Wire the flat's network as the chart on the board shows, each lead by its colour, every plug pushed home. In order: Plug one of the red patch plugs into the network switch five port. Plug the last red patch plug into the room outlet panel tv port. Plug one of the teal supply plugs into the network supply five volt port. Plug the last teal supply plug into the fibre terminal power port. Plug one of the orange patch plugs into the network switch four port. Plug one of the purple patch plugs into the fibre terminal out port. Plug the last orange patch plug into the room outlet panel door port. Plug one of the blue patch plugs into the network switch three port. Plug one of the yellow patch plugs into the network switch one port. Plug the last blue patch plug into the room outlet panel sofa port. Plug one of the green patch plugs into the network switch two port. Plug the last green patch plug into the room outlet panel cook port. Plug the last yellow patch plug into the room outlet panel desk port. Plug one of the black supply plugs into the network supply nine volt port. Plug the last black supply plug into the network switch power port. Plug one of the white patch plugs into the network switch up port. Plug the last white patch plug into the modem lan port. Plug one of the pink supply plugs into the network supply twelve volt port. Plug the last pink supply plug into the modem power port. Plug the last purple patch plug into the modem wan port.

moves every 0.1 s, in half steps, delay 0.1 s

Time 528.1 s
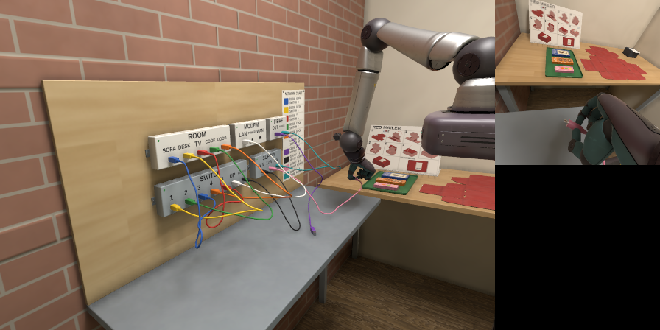C513 R608587534484593534591500542001t518534607i519555609m507545562r490543555l478542550e606453498

R496452420499470502500
R482442413500474500500
R467434408500476500500
R452428406500478500500
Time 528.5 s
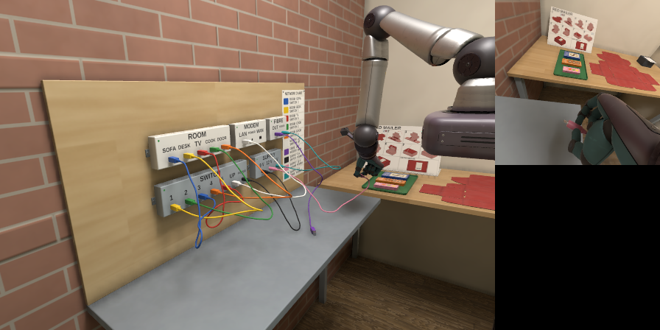C513 R607579522478593530582501557001t518534606i519555609m507545562r490543555l478542550e605445494

R442426403500478500500t501514492i503485489m500500501r500500501l500499501
R435424404500478500500t502516491i504483487
R431422404500476500500t502519489i504481485
R427422407500476500500t502522486i505479482
